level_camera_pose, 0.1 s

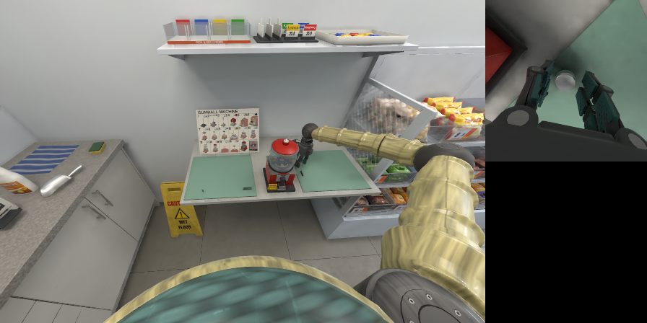R 364 720 740, 0 100 0, 84 0 55, 49. Base. Head -14 44. Camera 763, 0 70 72, 100 0 0
R591680435500600500584500555049 B500500500 E500500

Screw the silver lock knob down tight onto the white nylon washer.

R591681435500600500584500555049
